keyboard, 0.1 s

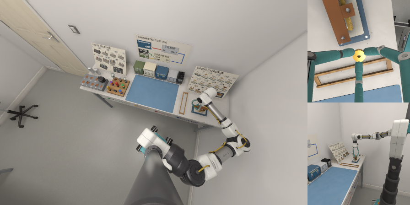R 421 995 344, 0 100 0, -88 0 -48, 19, tips 0 -15 199, 14 8 199, -13 8 199. Base. Camera 1103, 0 93 36, 100 0 0

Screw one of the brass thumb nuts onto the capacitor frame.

> d25 f1 s3 q8 x15
